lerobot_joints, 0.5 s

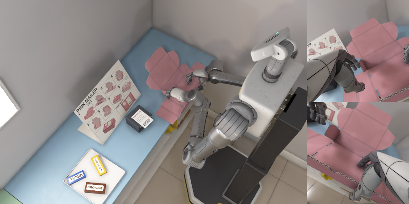R joints -8 18 -24 109 8 -62 28, 460 -213 804, -10 16 -98, 99 5 -9, 89, tips 10 0 134, 24 101 135, 7 110 133, -11 99 131. L joints 12 14 -62 103 -25 -75 78, 489 -16 876, 16 -13 -98, -99 -8 -15, 50, tips 13 -18 134, 25 -83 135, 7 -84 135, -11 -84 131. Torso joints 891. Base. Camera -19 916 2527, 31 -43 -85, -80 -60 1
{"right_j1.pos": -8.0, "right_j2.pos": 18.0, "right_j3.pos": -24.1, "right_j4.pos": 109.4, "right_j5.pos": 7.6, "right_j6.pos": -62.2, "right_j7.pos": 27.7, "right_grip.pos": 86, "right_thumb_x.pos": 10.4, "right_thumb_y.pos": 0.4, "right_thumb_z.pos": 133.8, "right_index_x.pos": 24.5, "right_index_y.pos": 101.2, "right_index_z.pos": 135.3, "right_middle_x.pos": 7.1, "right_middle_y.pos": 109.5, "right_middle_z.pos": 132.9, "right_ring_x.pos": -11.4, "right_ring_y.pos": 99.1, "right_ring_z.pos": 130.9, "left_j1.pos": 11.9, "left_j2.pos": 13.5, "left_j3.pos": -62.4, "left_j4.pos": 103.0, "left_j5.pos": -25.2, "left_j6.pos": -74.8, "left_j7.pos": 77.7, "left_grip.pos": 48, "left_thumb_x.pos": 13.2, "left_thumb_y.pos": -17.8, "left_thumb_z.pos": 134.4, "left_index_x.pos": 24.8, "left_index_y.pos": -83.4, "left_index_z.pos": 135.5, "left_middle_x.pos": 6.9, "left_middle_y.pos": -83.6, "left_middle_z.pos": 135.1, "left_ring_x.pos": -11.2, "left_ring_y.pos": -84.4, "left_ring_z.pos": 131.3, "t1.pos": 890.7, "forward.pos": 0.0, "left.pos": 0.0, "turn_left.pos": 0.0}

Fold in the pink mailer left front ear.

{"right_j1.pos": -7.0, "right_j2.pos": 18.2, "right_j3.pos": -24.2, "right_j4.pos": 107.5, "right_j5.pos": 9.8, "right_j6.pos": -63.7, "right_j7.pos": 27.6, "right_grip.pos": 84, "right_thumb_x.pos": 10.4, "right_thumb_y.pos": -0.6, "right_thumb_z.pos": 133.8, "right_index_x.pos": 24.4, "right_index_y.pos": 102.0, "right_index_z.pos": 135.7, "right_middle_x.pos": 6.2, "right_middle_y.pos": 104.8, "right_middle_z.pos": 135.3, "right_ring_x.pos": -11.4, "right_ring_y.pos": 99.1, "right_ring_z.pos": 131.0, "left_j1.pos": 0.1, "left_j2.pos": 18.0, "left_j3.pos": -73.0, "left_j4.pos": 108.7, "left_j5.pos": -46.0, "left_j6.pos": -80.6, "left_j7.pos": 82.2, "left_grip.pos": 48, "left_thumb_x.pos": 13.5, "left_thumb_y.pos": -18.5, "left_thumb_z.pos": 134.2, "left_index_x.pos": 24.1, "left_index_y.pos": -83.9, "left_index_z.pos": 135.5, "left_middle_x.pos": 6.9, "left_middle_y.pos": -83.7, "left_middle_z.pos": 135.2, "left_ring_x.pos": -11.2, "left_ring_y.pos": -85.0, "left_ring_z.pos": 131.3, "t1.pos": 890.9, "forward.pos": 0.1, "left.pos": 0.0, "turn_left.pos": 0.0}
